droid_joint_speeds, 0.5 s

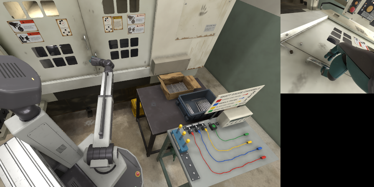R joints -41 102 184 67 -55 -148, 564 647 277, 57 78 -26, -81 59 0, 35, tips 15 22 121, 23 73 124, 5 71 123, -9 30 76, -18 31 67. Torso joints 408. Base. Camera -13 -293 1020, 53 38 -76, 61 -79 3

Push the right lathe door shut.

[0.01, 0.00, 0.001, 0.00, -0.01, -0.01, 0.62, 0.002, 0.000, 0.002, 0.000, 0.000, 0.000, 0.001, 0.002, 0.000, 0.000, 0.001, 0.003, 0.000, 0.002, 0.004, 0.000, 0.000, 0.000, -0.002]
